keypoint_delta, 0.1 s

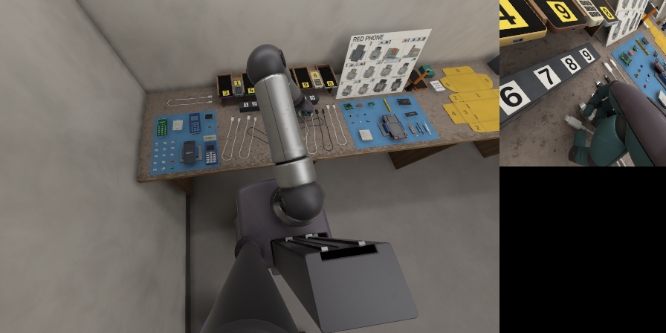R 288 781 621, 0 100 0, 89 0 46, 13, tips 17 27 106, 17 66 108, 6 43 74, -10 40 66, -21 39 60. Base. Camera 794, 0 93 36, 100 0 0

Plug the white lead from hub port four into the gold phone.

R499511502499499499500499499t500500500i500501500m500500500r500500500l500500500 B500500500
